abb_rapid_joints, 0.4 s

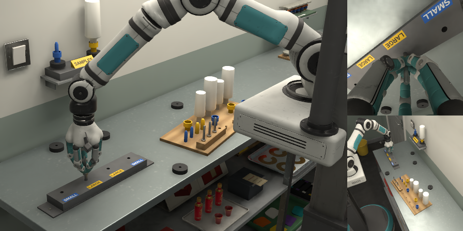R joints -41 57 80 0 43 40, 532 410 73, 0 0 -100, 100 1 0, 2, tips 0 -7 146, 8 -2 147, 6 8 147, -6 8 147, -8 -2 147. Torso joints 820. Base. Camera -490 1265 865, 57 -70 -42, -76 -64 4
MoveAbsJ [-40.8,57.0,80.1,0.3,42.7,40.3], vmax, fine, tool0;
g_MoveTo 1.9;
Set_thumb [0.0,-7.0,146.3];
Set_index [7.9,-2.1,147.0];
Set_middle [5.8,8.1,146.7];
Set_ring [-5.5,8.1,147.1];
Set_little [-7.9,-2.0,146.9];
Set_torso [819.6];
Set_base [0.0,0.0,0.0];

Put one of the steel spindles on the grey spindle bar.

MoveAbsJ [-40.9,58.1,79.8,0.3,41.9,40.3], vmax, fine, tool0;
g_MoveTo 19.6;
Set_thumb [0.0,10.0,135.3];
Set_index [-21.1,8.9,121.2];
Set_middle [-15.2,-13.9,123.7];
Set_ring [15.3,-16.0,122.1];
Set_little [20.2,8.0,123.9];
